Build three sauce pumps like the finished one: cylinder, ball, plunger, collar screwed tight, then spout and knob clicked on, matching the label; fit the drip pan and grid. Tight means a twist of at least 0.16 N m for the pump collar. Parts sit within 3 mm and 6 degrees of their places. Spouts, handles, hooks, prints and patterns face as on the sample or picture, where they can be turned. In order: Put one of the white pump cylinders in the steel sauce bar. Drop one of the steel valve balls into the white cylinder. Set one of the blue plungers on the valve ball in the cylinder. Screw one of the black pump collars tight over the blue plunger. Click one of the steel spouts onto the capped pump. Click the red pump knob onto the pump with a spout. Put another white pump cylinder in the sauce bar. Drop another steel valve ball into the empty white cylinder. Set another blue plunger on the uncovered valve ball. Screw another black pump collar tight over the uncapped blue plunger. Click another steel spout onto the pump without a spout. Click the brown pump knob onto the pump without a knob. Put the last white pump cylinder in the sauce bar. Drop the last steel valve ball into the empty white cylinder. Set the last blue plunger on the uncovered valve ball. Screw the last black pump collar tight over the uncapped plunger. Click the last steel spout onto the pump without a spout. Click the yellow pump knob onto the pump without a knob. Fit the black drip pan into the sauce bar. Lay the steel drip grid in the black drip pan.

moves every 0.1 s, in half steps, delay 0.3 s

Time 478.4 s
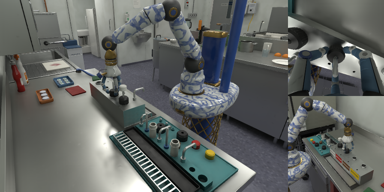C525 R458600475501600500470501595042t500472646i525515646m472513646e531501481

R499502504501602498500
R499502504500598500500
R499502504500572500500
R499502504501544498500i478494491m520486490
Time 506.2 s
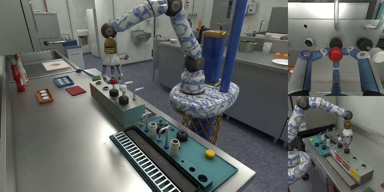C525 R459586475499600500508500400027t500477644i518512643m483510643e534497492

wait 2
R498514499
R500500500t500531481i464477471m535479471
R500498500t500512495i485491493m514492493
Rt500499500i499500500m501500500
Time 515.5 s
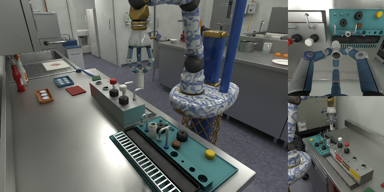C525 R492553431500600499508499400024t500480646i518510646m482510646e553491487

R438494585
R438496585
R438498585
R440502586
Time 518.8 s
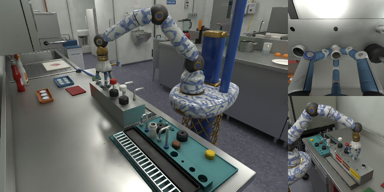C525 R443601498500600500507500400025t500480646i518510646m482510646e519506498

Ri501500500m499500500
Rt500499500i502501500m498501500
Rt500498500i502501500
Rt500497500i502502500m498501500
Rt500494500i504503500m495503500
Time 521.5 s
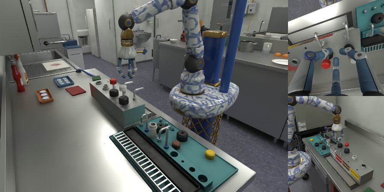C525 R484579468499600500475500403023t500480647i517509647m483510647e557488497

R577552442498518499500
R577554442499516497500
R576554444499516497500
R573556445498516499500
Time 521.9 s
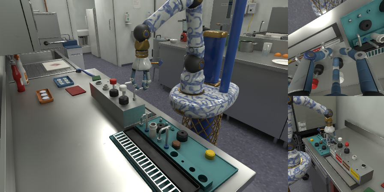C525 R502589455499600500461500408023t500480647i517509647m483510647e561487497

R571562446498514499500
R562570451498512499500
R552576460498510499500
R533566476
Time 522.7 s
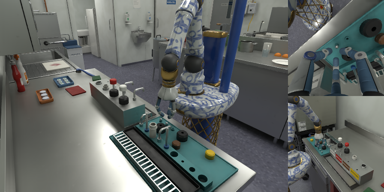C525 R528617436500600500446500416023t500480647i517509647m483510647e555492480

hold
hold
R496514499
R494530498
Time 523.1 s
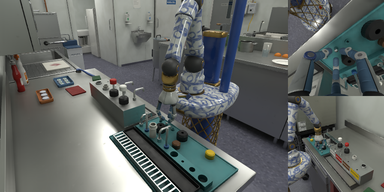C525 R528619436500600500445500416023t500480647i517509647m483510647e555492480

R494532498
R498524499
R501512503
hold
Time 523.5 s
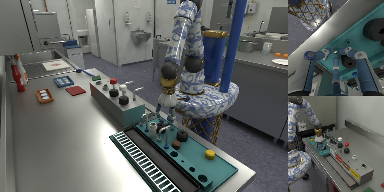C525 R527624435500600500445500416023t500480647i517509647m483510647e552494476

hold
Rt500504500i497499500m502499500
Rt500506500i496498500m504497500
Ri495498500
Rt500506500i495497500m505497500
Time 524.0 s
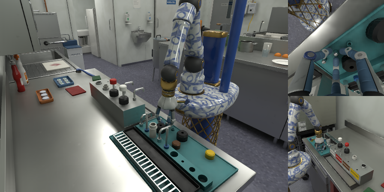C525 R527626436500600500445500416023t500480647i517509647m483510647e552495475

Rt500506500i495497500m505498500
Rt500501500i495497500m505498500
Rt500503499i498499499m502499499
Rt500506496i494496496m505497496
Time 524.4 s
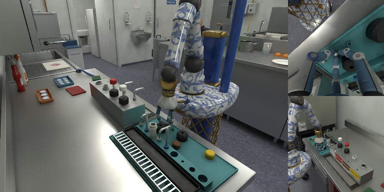C525 R527626436500600500445500416012t500486647i512507647m487507647e552495475

Rt500510495i490494493m509495494
Rt500512494i488493492m511493493
Rt500510495i488493493
hold
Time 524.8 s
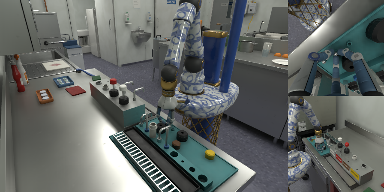C525 R527625436500600500445500416010t500487647i511507647m489506647e552495475

Ri489492494
hold
hold
R500476500
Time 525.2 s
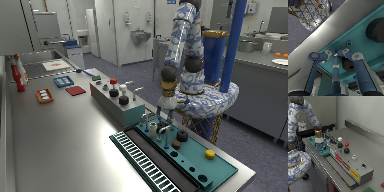C525 R527626436500600500445500416009t500488647i510507646m489506646e552495475

R497452503
R485428511
R472416521
R459416533
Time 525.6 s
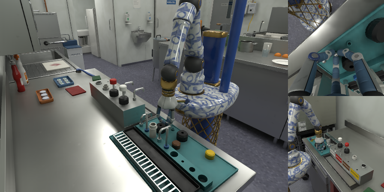C525 R527622436500600500445500416009t500488647i511507647m489506646e554493479

R446422543
R436432548
R430440552502502501500
R427448555
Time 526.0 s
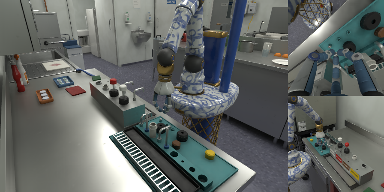C525 R520605441500600499446499416009t500488647i511507647m489506646e560488491

R425454559
R423460560
R421464559
R421468559
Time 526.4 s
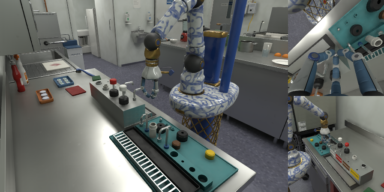C525 R505592452500600499445499417009t500488647i511507647m489506646e561487496

R420468561
R420472561
R418474560
R417478562
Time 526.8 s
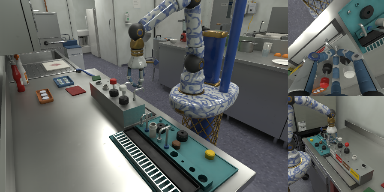C525 R487584465500600499445500416009t500488647i511507647m489506646e555488496

R417484564
R417492564
R417500562
R420514561
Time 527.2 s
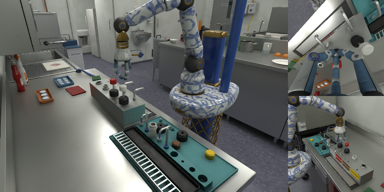C525 R469579479500600500445500416009t500488647i511507647m489506646e544492495

R423532558
R439556547
R457574532
R479568515
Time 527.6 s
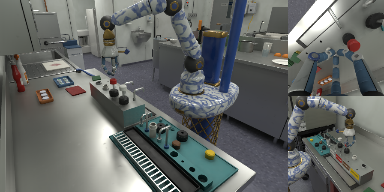C525 R452580492500600500445500416009t500488647i511507647m489506646e529499495

R494550504
R500526500
hold
Ri489491493
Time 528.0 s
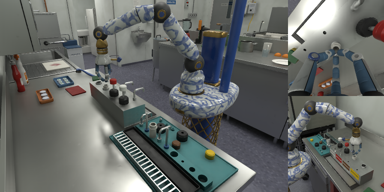C525 R444594498500600500445500416009t500488647i511507647m489506646e521505496

hold
hold
Rt500505498i494496497m505497498
Rt500501500i499500500m500500501
Rt500499500i501501500m499500500
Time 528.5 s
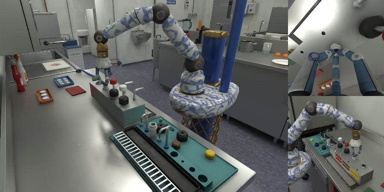C525 R444596498500600500445500416009t500488647i511507647m489506646e521505495

Rt500498500i501501500m499501500
Rt500498499i502501499m498501499
Rt500497499i502501499m498501499
Rt500497500i503501500m497502500
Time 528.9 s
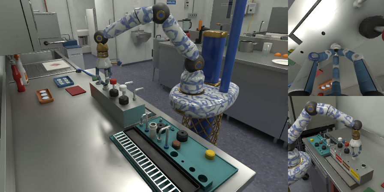C525 R444596498500600500445500416012t500486647i512508647m488507647e521505495

Rt500497500i503501500m498501500
hold
hold
hold
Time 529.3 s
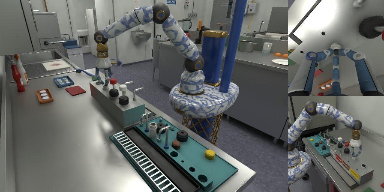C525 R444596498500600500445500416017t500483647i514509647m485508646e521505495

hold
R500478500t500498500i502501500m498501500
R503452497
R512428485500496500500
R521418469500492500500
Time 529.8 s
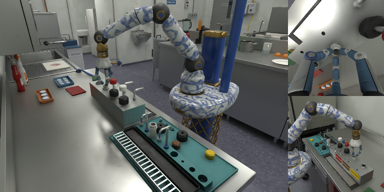C525 R444596498500600500445500416020t500482647i516509647m485509646e521504496

R537426446500490500500
R552444428501490498500
R560466418501488498500
R562480415500486500500
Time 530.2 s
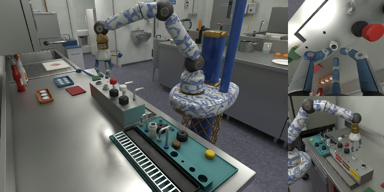C525 R447580493499600500448500414024t500480647i517510647m483510646e529499495

R563492411498484499500
R564498409499484497500
R561506410501484498500
R561510410501484498500
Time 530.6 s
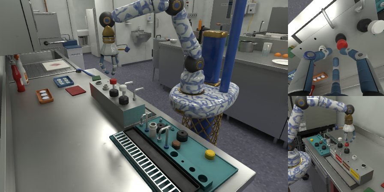C525 R460574475499600500457500410024t500480647i517510647m483510646e540493492

R562510413498482499500
R562512413498482499500
R563514411498482499500
R563514411500482500500
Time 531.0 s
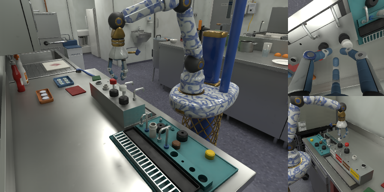C525 R474575456500600501468501405024t500480647i517510647m483510646e547492490

R562514413500482500500
R562514413499482497500
R563514411499484497500
R561514410498484499500
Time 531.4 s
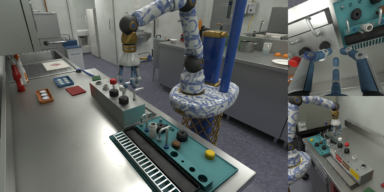C525 R488578437499600501481500402024t500480647i517510647m483510646e550492485

R563512411498484499500
R562512413500486500500
R560516414500488500500
R560522414498488499500
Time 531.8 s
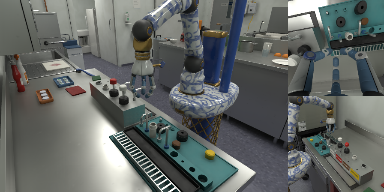C525 R502581417500600500494500400024t500480647i517510647m483510646e550494478

R556534419498488499500
R549546431498490499500
R530550456
R514542482
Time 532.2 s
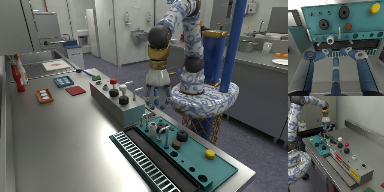C525 R516585399500600501503501400024t500480647i517510647m483510646e550498467

R503524499498498499500
R499508502
hold
hold
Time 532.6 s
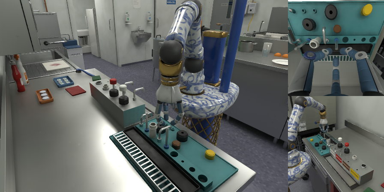C525 R522595391500600501507501400024t500480647i517510647m483510646e549502462

hold
R503518499
R503536499t500503500i498498500m502499500
R503546499t500503499i497498499m503498499
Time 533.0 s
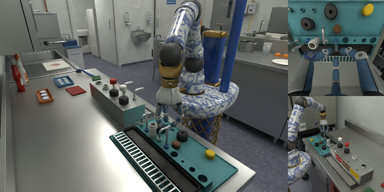C525 R521596391500600500508500400024t500480647i517510647m483510646e549502462

R500546500t500506498i492495497m508496497
R500538500t500501500i499499500m501500500
R500526500t500504499i495497498m504498498
Rt500498501i503502502m497502502
